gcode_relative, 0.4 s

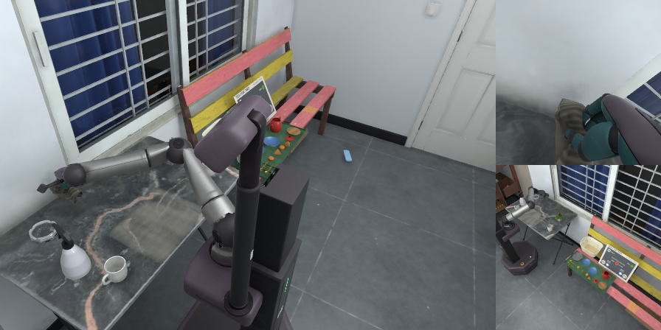R 744 90 836, 24 -9 -97, 91 -32 26, 0, tips 26 44 121, 18 61 125, 4 46 125, -12 47 122, -27 49 109. Base. Camera -285 655 1771, 33 -71 -62, -88 -47 7

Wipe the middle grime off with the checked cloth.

G91 G1 X0.7 Y0.0 Z-0.4
M100 (base) -23.1 0.1 0.0
